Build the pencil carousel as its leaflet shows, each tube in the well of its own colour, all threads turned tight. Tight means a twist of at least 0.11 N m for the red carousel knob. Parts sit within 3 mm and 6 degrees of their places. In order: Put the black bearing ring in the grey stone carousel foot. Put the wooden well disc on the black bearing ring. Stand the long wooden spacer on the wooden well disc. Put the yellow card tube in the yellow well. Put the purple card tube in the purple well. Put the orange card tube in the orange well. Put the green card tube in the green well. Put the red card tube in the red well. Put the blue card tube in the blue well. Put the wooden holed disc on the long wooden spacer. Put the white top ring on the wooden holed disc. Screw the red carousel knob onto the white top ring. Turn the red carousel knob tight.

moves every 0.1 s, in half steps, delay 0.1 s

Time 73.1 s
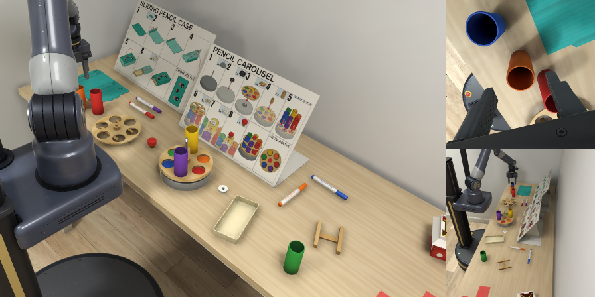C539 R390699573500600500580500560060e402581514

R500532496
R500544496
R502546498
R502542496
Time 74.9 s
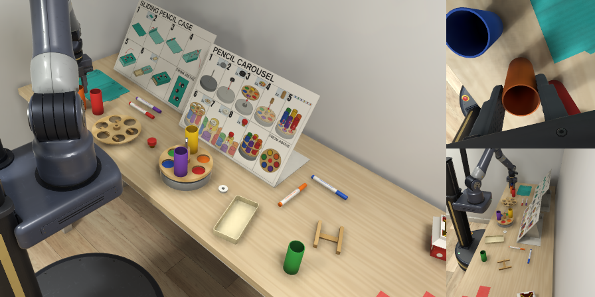C539 R390712573500600500580500560038e401587521

R504426496500508500500
R506404494500514500500
R512392491500516500500
R521392485500520500500
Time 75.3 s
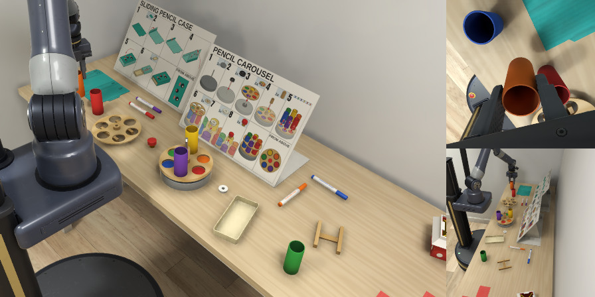C539 R391691572500600500585500553038e404577509

R537408474500526500500
R554428464500530500500
R566458455500534500500
R572482451498536500500
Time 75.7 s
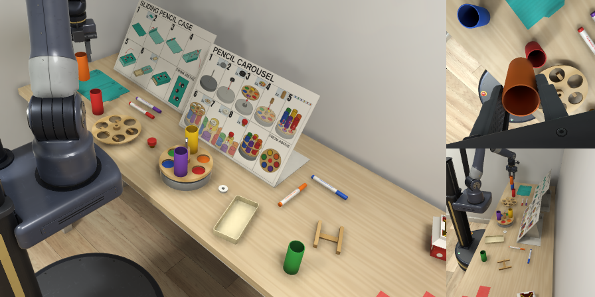C539 R400676567500600501593500536038e408571498

R572492449498538500500
R570494451500538498500
R568494453500538498500
R566494455500538500500
